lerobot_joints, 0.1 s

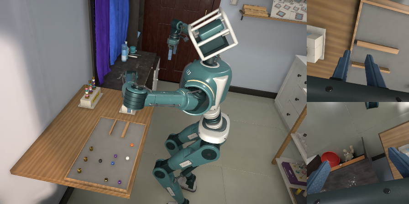R joints 123 72 -87 125 -60 112 -121, 302 -291 299, 0 0 -100, 0 100 0, 110. L joints 111 48 -113 119 99 -77 78, 393 185 122, 0 0 -100, -19 98 0, 28. Torso joints 329. Base. Camera -13 1121 883, 23 -79 -57, -94 -34 10
{"right_j1.pos": 122.8, "right_j2.pos": 72.2, "right_j3.pos": -86.5, "right_j4.pos": 124.7, "right_j5.pos": -60.1, "right_j6.pos": 111.6, "right_j7.pos": -121.2, "right_grip.pos": 100, "left_j1.pos": 110.5, "left_j2.pos": 48.0, "left_j3.pos": -113.2, "left_j4.pos": 118.5, "left_j5.pos": 98.7, "left_j6.pos": -77.0, "left_j7.pos": 77.5, "left_grip.pos": 26, "t1.pos": 329.4, "forward.pos": 0.0, "left.pos": 0.0, "turn_left.pos": 0.0}

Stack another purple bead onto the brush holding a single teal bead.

{"right_j1.pos": 122.8, "right_j2.pos": 72.2, "right_j3.pos": -86.5, "right_j4.pos": 124.7, "right_j5.pos": -60.1, "right_j6.pos": 111.7, "right_j7.pos": -121.2, "right_grip.pos": 100, "left_j1.pos": 110.4, "left_j2.pos": 57.9, "left_j3.pos": -115.0, "left_j4.pos": 121.1, "left_j5.pos": 95.5, "left_j6.pos": -78.5, "left_j7.pos": 71.1, "left_grip.pos": 26, "t1.pos": 329.3, "forward.pos": 0.0, "left.pos": 0.0, "turn_left.pos": 0.0}
